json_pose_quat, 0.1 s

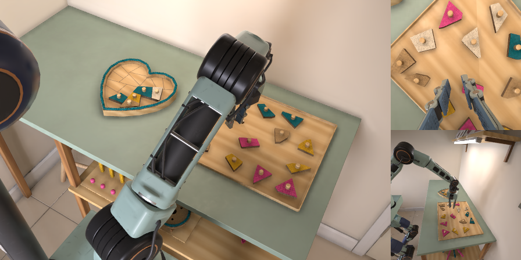R 585 20 97, 5 10 -99, 89 -46 0, 26. Base. Camera -196 -251 974, 58 30 -75, 50 -87 4
{"arm": {"position": [0.585, 0.020, 0.097], "rotation": [0.029, -0.853, -0.520, -0.049], "gripper": 0.026}, "base": [0.000, 0.000, 0.000]}

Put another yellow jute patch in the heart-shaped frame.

{"arm": {"position": [0.584, -0.044, 0.098], "rotation": [0.015, -0.897, -0.440, -0.036]}}
